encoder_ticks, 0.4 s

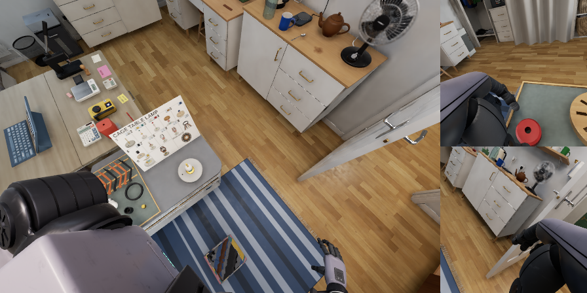R joints -20 30 97 59 -31 -36, 387 -375 157, 21 12 -97, 91 34 23, 96, tips 15 -12 123, 26 106 124, 5 106 125, -16 106 122, -40 102 103. L joints -56 8 80 10 -64 -148, -256 371 50, -13 32 -94, 88 46 3, 31, tips 15 -15 124, 23 -78 126, 5 -43 74, -11 -41 66, -27 -38 59. Torso joints 639. Base. Head 44 67. Camera 202 40 1008, 28 27 -92, 69 -72 0
1822,2393,3151,2722,1699,1638,96,15,-12,123,26,106,124,5,106,125,-16,106,122,-40,102,103,1412,2140,2954,2166,1324,362,31,15,-15,124,23,-78,126,5,-43,74,-11,-41,66,-27,-38,59,639,0,0,2048,2549,2812

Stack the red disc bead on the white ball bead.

1822,2394,3151,2722,1699,1638,96,15,-12,123,26,105,124,5,106,125,-16,106,122,-40,102,103,1471,2143,2846,2180,1371,342,31,15,-15,124,23,-77,126,5,-43,74,-12,-41,65,-27,-38,59,639,0,0,2048,2549,2812
